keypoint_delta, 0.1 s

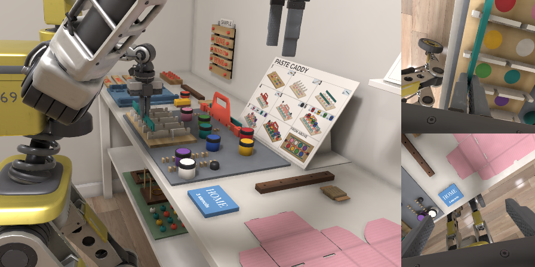R 146 80 648, 0 100 0, 4 0 -100, 110. L -172 409 1182, 0 100 0, 92 0 40, 5. Base. Camera 487, 2 37 93, 100 -6 0

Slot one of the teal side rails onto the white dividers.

L501507500495500498503500502 B500500500
